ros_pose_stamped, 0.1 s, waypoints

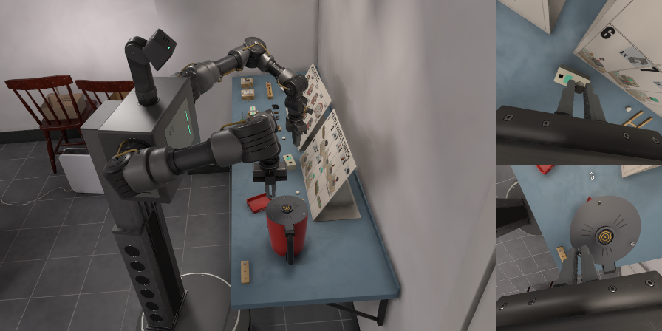R 422 -3 254, 0 0 -100, 98 18 0, 8. L 459 503 123, 0 0 -100, 58 -82 0, 16. Base. Camera 623 -1080 1219, -19 77 -61, 98 19 -7
right_pose: {position: {x: 0.4221, y: -0.0025, z: 0.2544}, orientation: {x: -0.639, y: -0.770, z: 0.001, w: 0.002}}
right_gripper: {position: 0.0080}
left_pose: {position: {x: 0.4594, y: 0.5026, z: 0.1227}, orientation: {x: -0.953, y: -0.302, z: -0.001, w: 0.000}}
left_gripper: {position: 0.0157}
base: {forward: 0.0000, left: 0.0000, turn_left: 0.000}

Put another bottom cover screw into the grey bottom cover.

right_pose: {position: {x: 0.4391, y: 0.0264, z: 0.2512}, orientation: {x: -0.476, y: -0.879, z: 0.001, w: 0.002}}
right_gripper: {position: 0.0065}
left_pose: {position: {x: 0.4593, y: 0.5028, z: 0.1226}, orientation: {x: -0.953, y: -0.302, z: -0.001, w: 0.000}}
left_gripper: {position: 0.0087}
